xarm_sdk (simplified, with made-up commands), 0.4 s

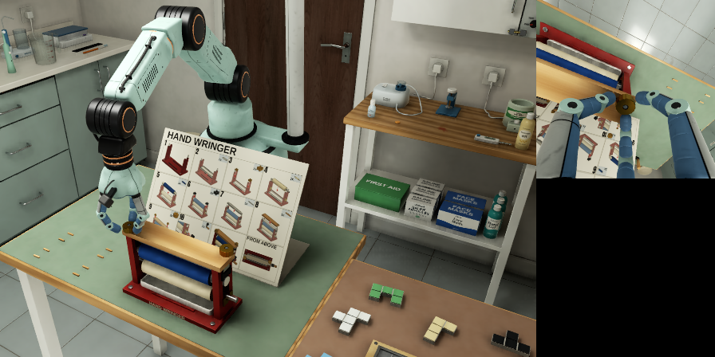R 597 135 179, -1 0 -100, -10 -99 0, 34, tips 0 -25 146, 22 12 147, -21 13 147. Base. Camera 1246 833 816, -76 -41 -50, -48 88 1
arm.set_servo_cartesian([596.8, 134.9, 179.5, -180.0, 0.3, -5.8])
arm.set_gripper_position(200)
arm.move_thumb(0.0, -24.7, 146.4)
arm.move_index(21.6, 12.3, 146.7)
arm.move_middle(-21.3, 12.5, 146.8)
base.move(0.0, 0.0, 0.0)

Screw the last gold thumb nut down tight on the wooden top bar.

arm.set_servo_cartesian([596.4, 134.6, 179.4, -179.8, 0.1, 44.1])
arm.set_gripper_position(203)
arm.move_thumb(0.0, -24.9, 146.4)
arm.move_index(20.9, 11.8, 146.6)
arm.move_middle(-21.1, 12.0, 146.6)
base.move(-0.1, 0.0, 0.0)
